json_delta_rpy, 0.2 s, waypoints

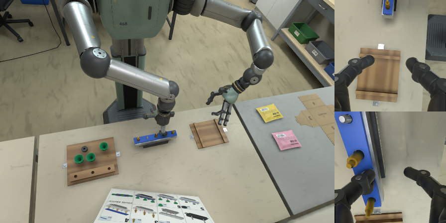R 495 65 86, 0 -2 -100, -100 2 0, 41, tips 0 -32 145, 23 103 129, 0 28 146, -23 103 129. L 513 313 234, 6 -53 -85, -100 -2 -5, 46, tips 0 32 145, 23 -103 129, 0 -31 147, -23 -102 129. Base. Camera 910 -148 972, -47 27 -84, 27 95 15

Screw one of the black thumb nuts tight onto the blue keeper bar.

{"right": {"position": {"x": 13.7, "y": 37.0, "z": -0.2}, "rotation": {"roll": 0.9, "pitch": 0.3, "yaw": 1.1}, "grip": 0.30, "thumb": {"thumb_x": 0.0, "thumb_y": 2.6, "thumb_z": -1.0}, "index": {"index_x": 0.0, "index_y": -0.6, "index_z": 0.0}, "middle": {"middle_x": 0.0, "middle_y": -0.7, "middle_z": -0.1}, "ring": {"ring_x": 0.0, "ring_y": 0.0, "ring_z": 0.2}}, "left": {"position": {"x": -0.1, "y": 1.9, "z": -0.7}, "rotation": {"roll": 0.0, "pitch": 0.2, "yaw": -0.2}, "thumb": {"thumb_x": 0.0, "thumb_y": 0.8, "thumb_z": 0.1}, "index": {"index_x": 0.0, "index_y": 0.9, "index_z": 0.5}, "middle": {"middle_x": 0.0, "middle_y": -0.6, "middle_z": -0.1}, "ring": {"ring_x": 0.0, "ring_y": 0.1, "ring_z": 0.1}}, "base": {"forward": -0.3, "left": 0.3, "turn_left": 0.1}}
